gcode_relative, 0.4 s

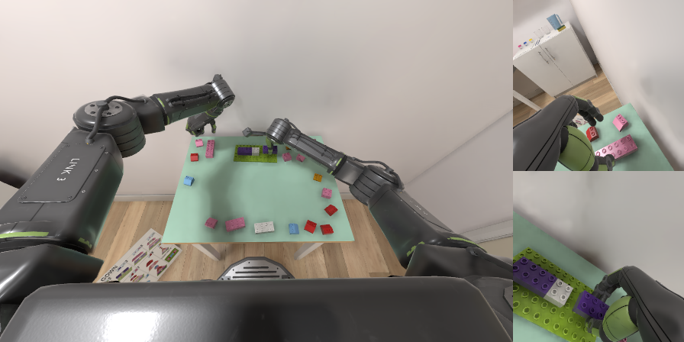R 604 -70 789, 2 0 -100, 100 -7 2, 26, tips 15 25 124, 24 66 125, 7 66 125, -10 42 56, -22 42 51. L 634 202 865, 21 0 -98, 4 -100 1, 54, tips 15 -13 124, 24 -81 125, 6 -82 125, -10 -40 66, -21 -39 59. Base. Head -1 55. Camera 97 -1 1346, 57 -1 -82, -2 -100 0

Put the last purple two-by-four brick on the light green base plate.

T1 G91 G1 X0.0 Y5.6 Z-3.7 A0.5 B0.5 C0.5 S11.3
T1 M100 (ring) 0.4 1.1 -0.8
